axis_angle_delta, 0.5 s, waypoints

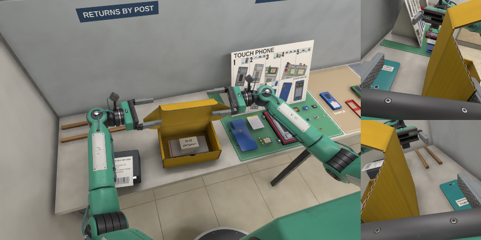R 642 -18 984, 20 97 -14, 98 -20 -4, 109. L 657 220 984, 6 -99 -13, -100 -7 4, 108. Base. Camera 133 290 1642, 56 -19 -81, -28 -96 4

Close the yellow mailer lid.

right position: 0.2 0.2 0.3; rotation: 0.70 -0.44 0.57 1.4
left position: 0.3 -0.1 0.3; rotation: -0.56 -0.17 -0.81 1.2
base: 0.0 0.0 0.0
